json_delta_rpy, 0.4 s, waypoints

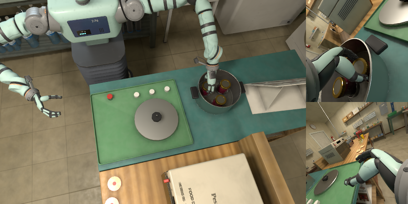R 460 -195 186, 12 96 -27, 99 -12 -1, 66, tips 13 0 104, 18 78 106, 3 79 105. L 452 563 86, 0 2 -100, -100 3 0, 51, tips 13 -5 104, 18 -68 105, 4 -70 105. Base. Camera 896 135 1085, -38 11 -92, 20 98 3

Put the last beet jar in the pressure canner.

{"right": {"position": {"x": 0.0, "y": -0.1, "z": -0.1}, "rotation": {"roll": 0.1, "pitch": -0.1, "yaw": 0.1}, "thumb": {"thumb_x": -0.2, "thumb_y": -0.5, "thumb_z": -0.1}, "index": {"index_x": -0.1, "index_y": 0.5, "index_z": 0.0}, "middle": {"middle_x": -0.1, "middle_y": 0.2, "middle_z": 0.0}}, "left": {"position": {"x": 0.2, "y": -0.1, "z": 0.8}, "rotation": {"roll": -0.2, "pitch": -0.5, "yaw": 0.0}, "grip": 0.72, "thumb": {"thumb_x": 0.1, "thumb_y": 3.1, "thumb_z": 0.0}, "index": {"index_x": -0.2, "index_y": -3.0, "index_z": 0.0}, "middle": {"middle_x": -0.3, "middle_y": -4.4, "middle_z": 0.2}}, "base": {"forward": 0.3, "left": -0.9, "turn_left": 0.0}}
